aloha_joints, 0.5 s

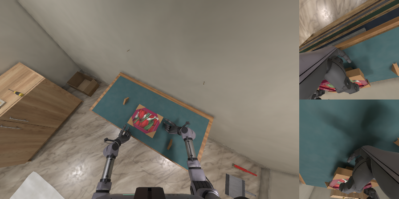R joints -13 4 87 58 -59 114, 381 -137 73, 64 77 -5, -22 12 -97, 45, tips 15 5 124, 24 86 125, 5 43 73, -11 40 65, -27 37 59. L joints -28 2 97 55 -33 129, 334 191 71, 92 -38 -4, 13 22 97, 45, tips 15 -5 124, 24 -86 125, 5 -43 74, -11 -40 65, -27 -38 59. Torso joints 627. Base. Head 0 67. Camera 218 0 956, 39 0 -92, 0 -100 0
[-0.491, 0.041, 1.686, 0.958, -0.577, 2.250, 0.47, 0.015, -0.005, 0.124, 0.024, -0.086, 0.125, 0.005, -0.043, 0.074, -0.011, -0.040, 0.065, -0.027, -0.038, 0.059, -0.222, 0.076, 1.525, 1.016, -1.022, 1.986, 0.47, 0.015, 0.005, 0.124, 0.024, 0.086, 0.125, 0.005, 0.043, 0.073, -0.011, 0.040, 0.065, -0.027, 0.037, 0.059, 0.627, 0.000, 0.000, 0.000, -0.001, 1.168]

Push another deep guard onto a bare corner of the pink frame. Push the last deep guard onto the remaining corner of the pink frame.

[-0.676, 0.208, 2.018, 0.880, -0.611, 2.529, 0.48, 0.015, -0.005, 0.124, 0.024, -0.088, 0.125, 0.005, -0.043, 0.074, -0.012, -0.040, 0.066, -0.027, -0.038, 0.059, -0.454, 0.215, 1.947, 1.037, -1.073, 2.206, 0.47, 0.015, 0.005, 0.124, 0.024, 0.087, 0.125, 0.005, 0.043, 0.074, -0.012, 0.041, 0.065, -0.027, 0.037, 0.058, 0.627, 0.000, 0.000, 0.000, 0.000, 1.168]
